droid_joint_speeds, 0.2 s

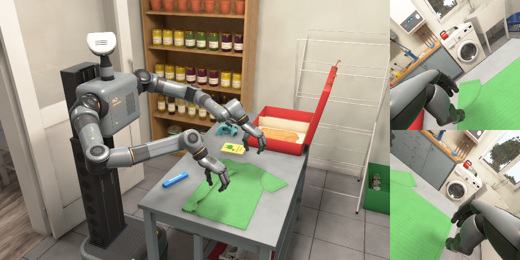R joints 52 53 -55 101 39 -69 59, 665 -165 952, 3 -1 -100, 100 -1 3, 35, tips 17 21 123, 26 73 125, 6 73 124, -15 73 121. L joints 57 44 -54 84 42 -65 50, 727 159 958, 4 -1 -100, -100 2 -4, 40, tips 16 -18 124, 26 -75 125, 6 -75 125, -15 -75 121. Torso joints 653. Base. Camera 1060 -1217 1748, -38 81 -44, 91 41 -2

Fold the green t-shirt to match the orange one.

[-0.03, 0.07, 0.03, 0.14, -0.02, -0.04, 0.05, 0.63, 0.000, 0.000, 0.000, 0.000, 0.000, 0.000, 0.000, 0.000, 0.000, 0.000, 0.000, 0.000, -0.04, 0.08, 0.03, 0.17, -0.03, -0.05, 0.06, 0.58, 0.000, 0.000, 0.000, 0.000, 0.000, 0.000, 0.000, 0.000, 0.000, 0.000, 0.000, 0.000, 0.000, 0.199, 0.000, 0.00]
